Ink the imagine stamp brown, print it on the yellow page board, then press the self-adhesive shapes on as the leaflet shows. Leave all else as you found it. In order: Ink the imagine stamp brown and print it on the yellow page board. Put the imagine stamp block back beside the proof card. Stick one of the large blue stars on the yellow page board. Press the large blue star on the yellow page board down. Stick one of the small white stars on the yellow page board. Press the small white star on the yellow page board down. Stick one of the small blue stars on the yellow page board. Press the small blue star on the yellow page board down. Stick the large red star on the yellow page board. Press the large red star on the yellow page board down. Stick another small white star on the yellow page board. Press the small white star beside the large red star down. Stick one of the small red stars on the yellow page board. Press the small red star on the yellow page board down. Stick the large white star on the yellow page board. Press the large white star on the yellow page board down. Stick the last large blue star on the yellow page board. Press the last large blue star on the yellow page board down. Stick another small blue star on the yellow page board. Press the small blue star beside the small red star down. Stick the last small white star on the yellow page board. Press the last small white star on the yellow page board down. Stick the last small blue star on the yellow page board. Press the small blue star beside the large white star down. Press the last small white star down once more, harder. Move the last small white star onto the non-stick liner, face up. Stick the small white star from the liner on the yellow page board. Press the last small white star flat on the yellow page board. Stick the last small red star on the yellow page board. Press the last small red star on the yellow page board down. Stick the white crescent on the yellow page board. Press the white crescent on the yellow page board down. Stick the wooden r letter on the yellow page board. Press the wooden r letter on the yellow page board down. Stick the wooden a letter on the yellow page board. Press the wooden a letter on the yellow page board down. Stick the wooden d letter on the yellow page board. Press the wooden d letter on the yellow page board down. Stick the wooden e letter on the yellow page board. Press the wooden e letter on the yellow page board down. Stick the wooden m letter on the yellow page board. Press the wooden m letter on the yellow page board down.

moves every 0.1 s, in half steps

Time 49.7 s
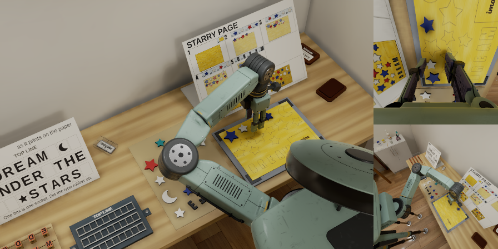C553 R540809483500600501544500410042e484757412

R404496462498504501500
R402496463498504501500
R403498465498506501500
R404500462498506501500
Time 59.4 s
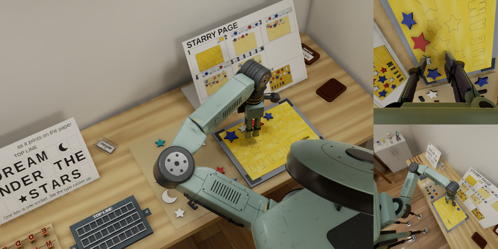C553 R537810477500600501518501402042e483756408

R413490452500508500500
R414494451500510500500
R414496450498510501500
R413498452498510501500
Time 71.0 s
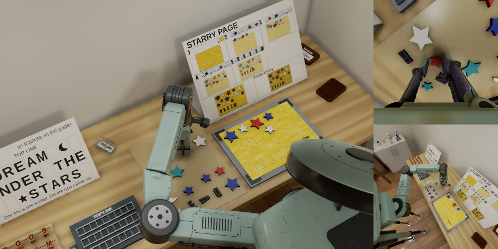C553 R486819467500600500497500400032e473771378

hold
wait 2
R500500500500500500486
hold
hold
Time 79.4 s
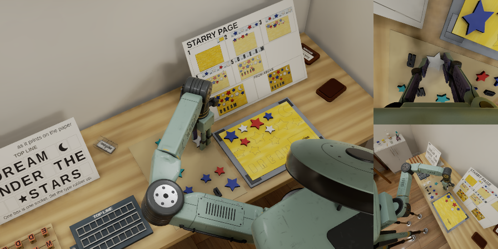C553 R499820474500600500574500433034e476761386

hold
R500492500500500500494
R500482500
R512472502
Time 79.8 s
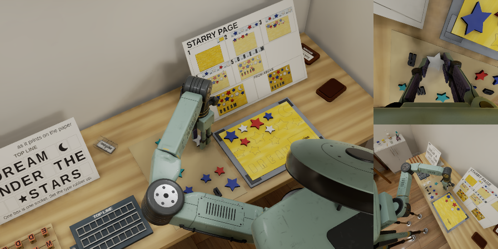C553 R499818474500600500574500433033e476760386

R533464506
R557466513498502501500
R579474517498504501500
R593482520500504500500
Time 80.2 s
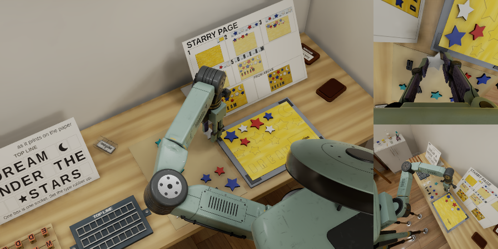C553 R511811476499600500573500432033e478755392

R599486519500504500500e511504558
R597490520499504498500e512514564
R595496521499504498500
R600498521501504497500
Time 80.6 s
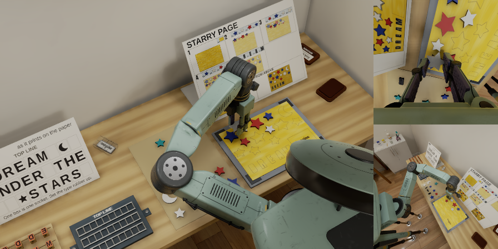C553 R529809480500600500571500430033e482755406

R600502521502504499500
R597504520500504500500e531508574
R597506520500504500500e532526582
R591510520
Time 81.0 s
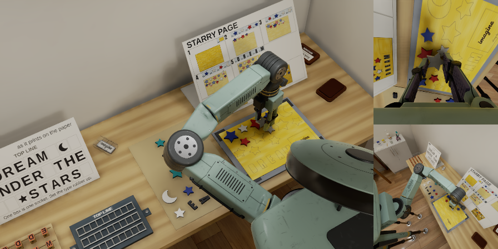C553 R554809484499600500569500427033e490756422

R576514516502502499500
R557516513502504499500
R535518507
R519516503
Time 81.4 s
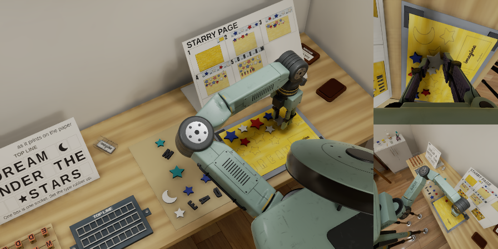C553 R567813487499600500567501426033e496756431

R509508501499500498500
hold
hold
R498506501
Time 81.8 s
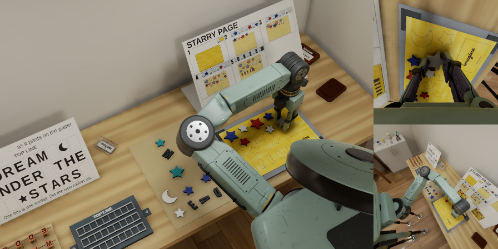C553 R568814487500600500567500426033e497757432

R499512503
R499514503
R499514503
R500512500
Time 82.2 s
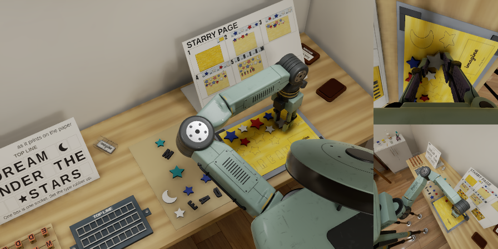C553 R568817488500600500567500426033e496758433

R500508500
R500504500
hold
hold
R500502500500500500510
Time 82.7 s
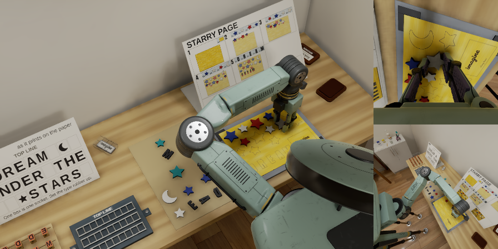C553 R568818488500600500567500426033e496759433

hold
hold
hold
R500492500
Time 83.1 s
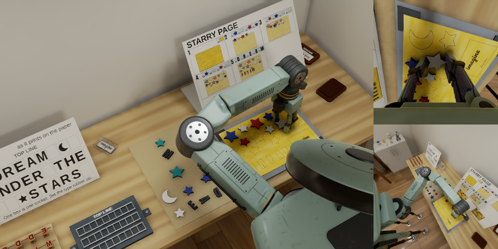C553 R568818488500600500567500426043e496759433

R500482500
R509480490497500497500
R525490472492500492500
R527504471490500491500
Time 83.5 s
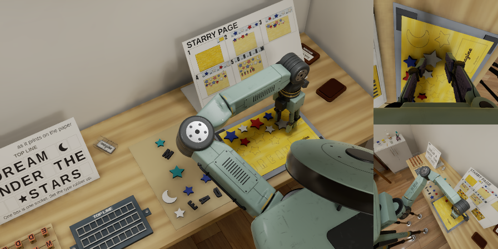C553 R570815485503600497567496426043e496758432

R515512485
R504512498
hold
R500506500
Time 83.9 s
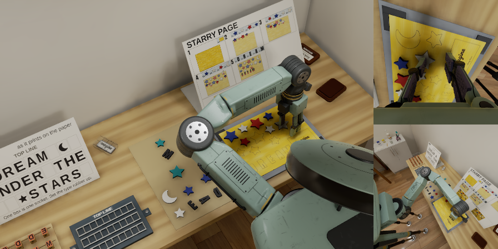C553 R572816483504600495567493426043e496759433

hold
hold
R500496500
R497486497500498500500
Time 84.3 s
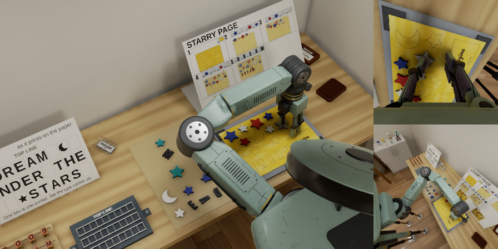C553 R572816483504600495567493426043e496759433

R484474483506494504500
R467466464510490509500
R450472447508486508500
R437482438502484504500
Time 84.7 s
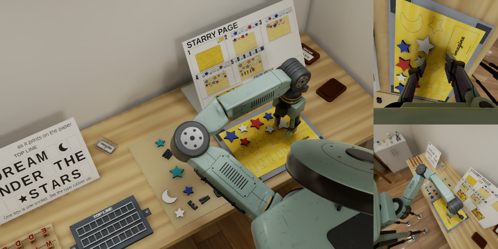C553 R567810478501600500571500430043e492754424

R431490429498482501500
R430494427497480499500
R431498429498480501500
R431500429498480501500e462520399
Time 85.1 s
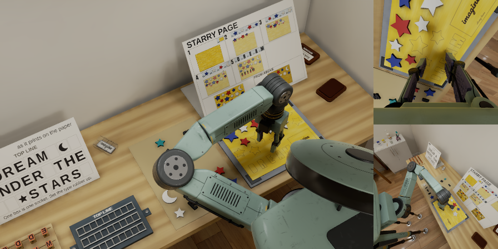C553 R552808463500600501581500441043e481754402

R431502429498480501500e467526397
R431506429498482501500e475524389
R430508427498482501500
R431510429497482499500
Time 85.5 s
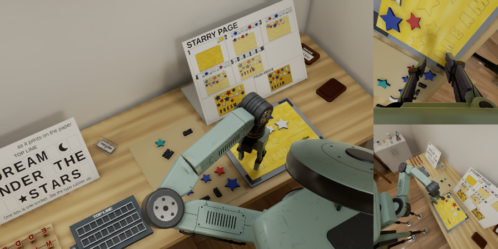C553 R535809445500600501589501455043e476760378

R439512439497482499500
R451514451498486501500
R468516466498492501500
R480516478498494501500
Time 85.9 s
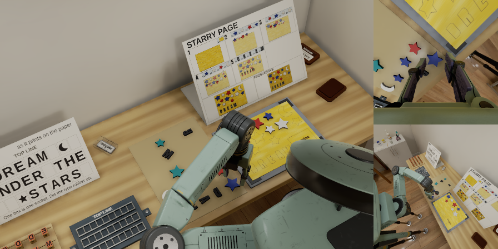C553 R524812434500600500593500464043e476766359

R490512491
hold
R500500500
hold
hold
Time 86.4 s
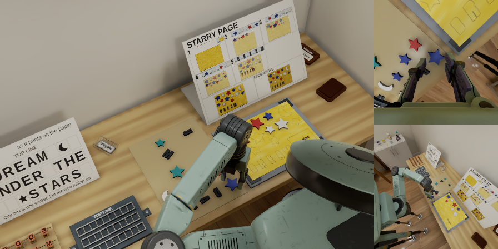C553 R523814433500600500594500465043e476767357

R501510502
R503520501
R502524499
R500522500
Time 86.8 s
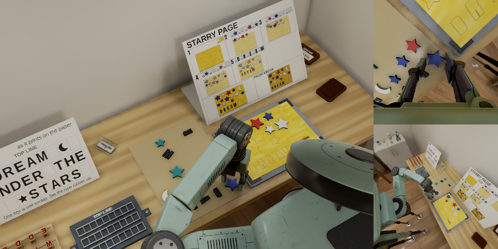C553 R523817433500600500594500465043e476769358

R500516500
R500510500
hold
R500500500
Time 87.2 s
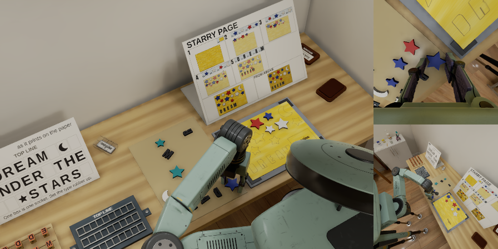C553 R523819433500600500594500465043e475770357

hold
hold
R500500500500500500486
hold
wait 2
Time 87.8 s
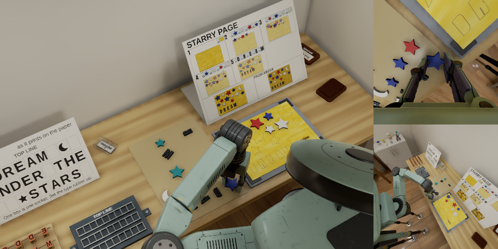C553 R523819433500600500594500465034e475770357

hold
hold
R500494500500500500493
R500482500500500500504
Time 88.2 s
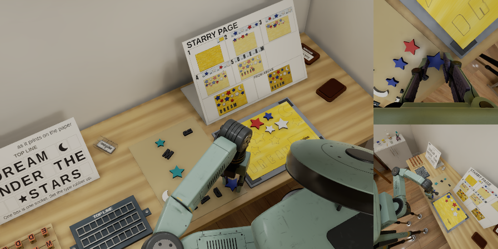C553 R523819433500600500594500465033e475769357

R505470511
R514462529500504500500
R527462549500510500500
R540470570500514500500
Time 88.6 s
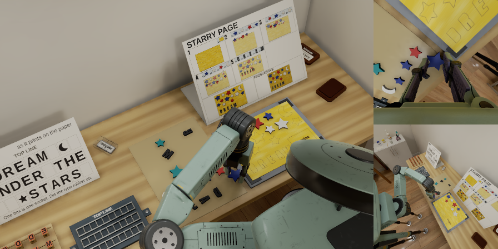C553 R525812437500600500593500463033e475764366

R546480585500516500500
R549490590502516499500
R550496592502516499500
R549502590502516499500
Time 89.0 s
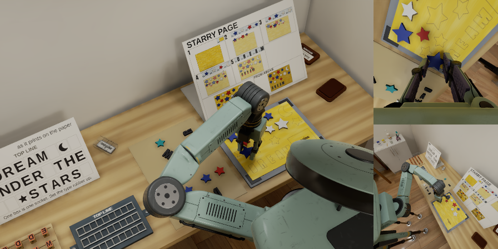C553 R536808455500600499588500453033e477758391

R545510581502516499500
R538516571503514501500
R528520551503510501500
R518522532502506499500
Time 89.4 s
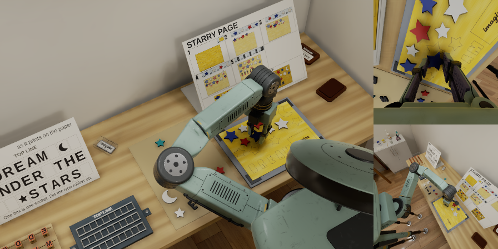C553 R545811472500600499582500443033e483757409

R509518516
hold
hold
hold
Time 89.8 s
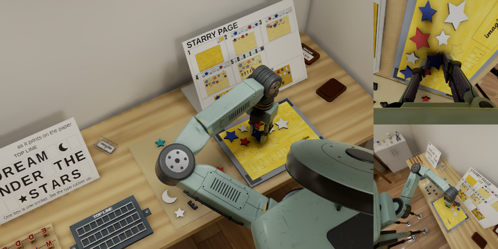C553 R547814475500600500581500442033e483758411

R499506503
R499512503
R499516503
R500516500
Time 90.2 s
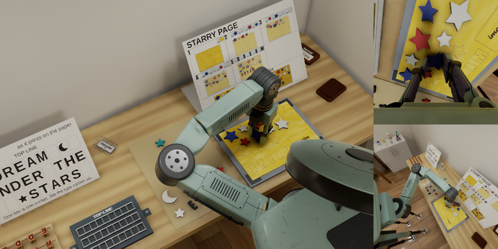C553 R547816476500600500581500442033e483759412

R500512500
R500506500
R500504500
hold
hold
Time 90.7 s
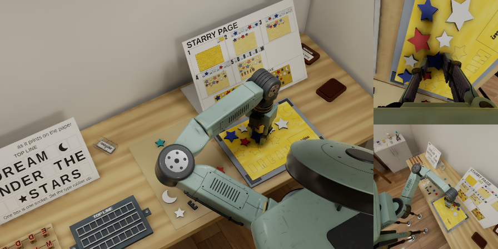C553 R547817476500600500581500442033e483760412

R500502500500500500510
R500502500500500500509
hold
hold
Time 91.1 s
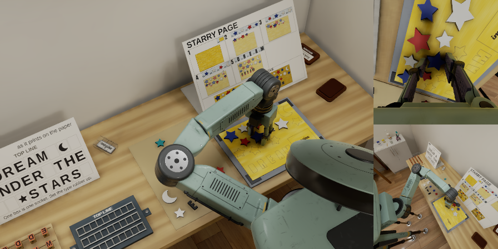C553 R547818476500600500581500442042e483760412

R500492500
R500482500
R510482492498500496500
R530492479494500492500
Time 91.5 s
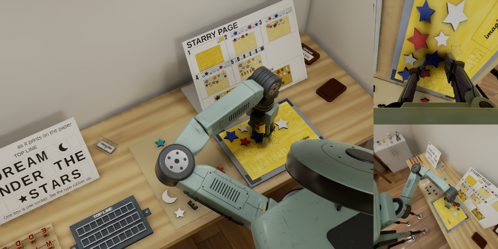C553 R548815474502600499581498442042e483759412

R532502478492500490500
R519512488
R503512497499500498500
R500506500
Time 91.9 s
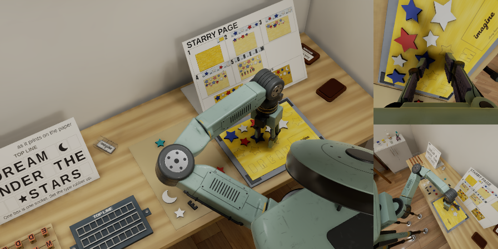C553 R552816472505600496581494442042e483761412

hold
hold
R500496500
R497486497
R479474485504498505500
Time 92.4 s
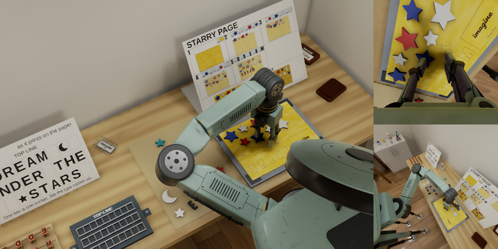C553 R551814471505600497581494442042e483760412

R456468468507496512500
R434472452506494508500e476494421
R420482445501494502500
R409490438500492500500
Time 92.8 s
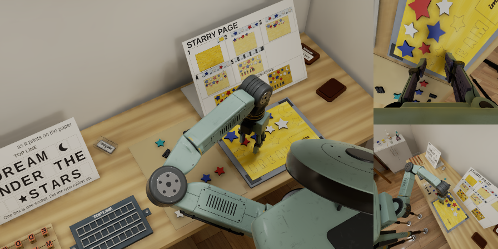C553 R539809462500600500583500445042e478759396

R409494438498492501500
R412498440498492501500
R413502439498492501500
R411502438498492501500e509500388
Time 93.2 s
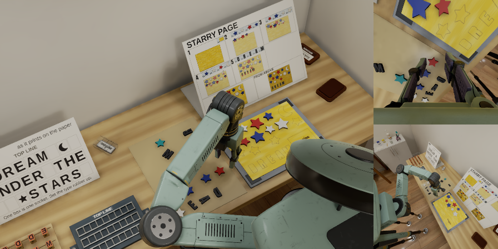C553 R516808447500600501587500451042e474764372

R411504438498492501500e519492390
R412506440498492501500e520506403
R412510441500492500500e530496405
R421514446500494500500e529494420
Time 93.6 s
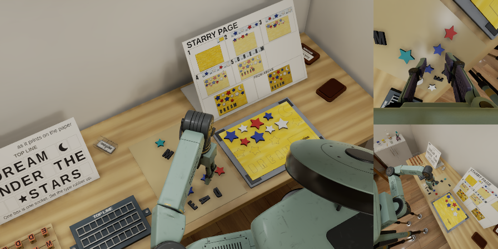C553 R497810434501600501590500456042e479764349

R438514455499494503500
R457516470
R473516483498498501500
R488510492
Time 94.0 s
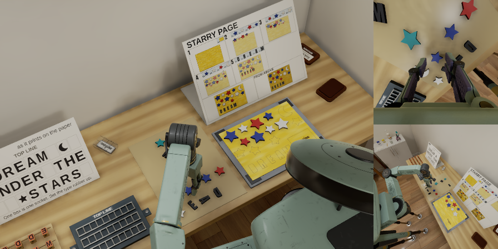C553 R489813428500600500591500458042e482766340

hold
hold
hold
R503510501
